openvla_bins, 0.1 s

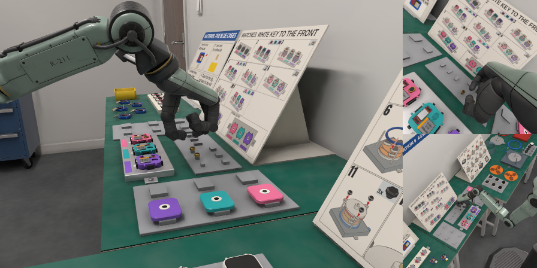R -24 12 697, -2 93 36, 86 -16 48, 5, tips 22 39 129, 24 74 131, 8 53 89, -13 49 79. Camera 1050, -3 -96 -28

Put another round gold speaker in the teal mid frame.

128 128 128 128 128 128 11 128 128 128 128 128 128 128 128 128 128 128 128
